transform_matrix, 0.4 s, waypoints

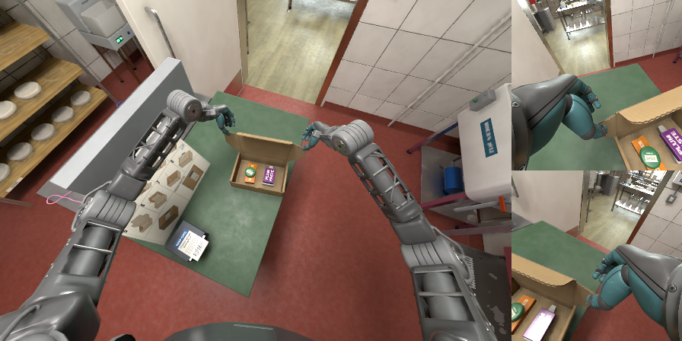R 598 -155 1109, -1 34 -94, 99 -11 -5, 34, tips 15 23 124, 21 71 125, 4 73 125, -12 72 122. L 647 144 1101, -14 -33 -93, -98 16 9, 34, tips 15 -23 124, 21 -72 125, 4 -71 125, -13 -72 121. Base. Head 5 66. Camera 220 4 1663, 41 3 -91, 8 -100 0
right matrix: 0.120 0.993 -0.014 0.598 0.936 -0.108 0.336 -0.155 0.332 -0.054 -0.942 1.109; gripper: 0.034; thumb: 0.015 0.023 0.124; index: 0.021 0.071 0.125; middle: 0.004 0.073 0.125; ring: -0.012 0.072 0.122
left matrix: -0.119 -0.983 -0.141 0.647 -0.930 0.160 -0.332 0.144 0.349 0.092 -0.933 1.101; gripper: 0.034; thumb: 0.015 -0.023 0.124; index: 0.021 -0.072 0.125; middle: 0.004 -0.071 0.125; ring: -0.013 -0.072 0.121
base: 0.000 0.000 0.000
head: 0.081 1.152

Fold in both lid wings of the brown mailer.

right matrix: 0.130 0.991 -0.041 0.606 0.934 -0.108 0.341 -0.149 0.333 -0.083 -0.939 1.097; thumb: 0.015 0.022 0.125; index: 0.021 0.072 0.125; middle: 0.004 0.071 0.125
left matrix: -0.119 -0.983 -0.142 0.647 -0.930 0.160 -0.331 0.144 0.348 0.093 -0.933 1.101; thumb: 0.015 -0.022 0.124; index: 0.020 -0.072 0.126; middle: 0.004 -0.071 0.124
